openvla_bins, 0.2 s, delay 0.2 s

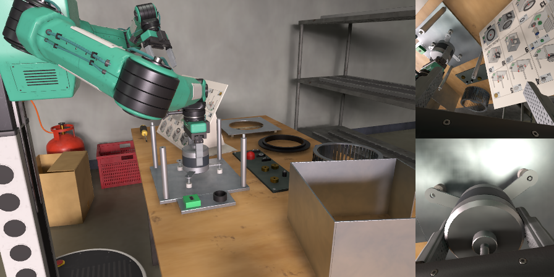R -38 57 1014, 2 95 30, -28 -28 92, 83. L -167 -290 1236, 35 93 -6, 52 -14 84, 110. Base. Camera 439, -3 -95 -30

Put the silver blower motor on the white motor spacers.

128 134 131 128 128 128 169 128 128 128 128 128 128 255 128 128 128
